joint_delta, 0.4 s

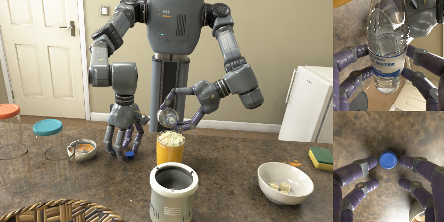R joints 72 13 -57 31 -124 89 -136, 808 -150 18, 0 0 -100, 86 -50 0, 36, tips 22 -28 176, 22 27 176, -22 27 176, -22 -28 176. L joints 48 14 -22 55 -99 87 -94, 753 -3 135, 0 -83 -55, -28 -53 80, 55, tips 22 35 175, 22 -39 175, -22 -36 175, -22 33 175. Torso joints 705. Camera 1575 -28 530, -91 1 -42, -2 100 6

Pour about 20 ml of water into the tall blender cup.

R502496500494500498499501t500500500i500501500m500501500r500500501 L500500500500501500501485t500481495i500527493m500528492r500474492
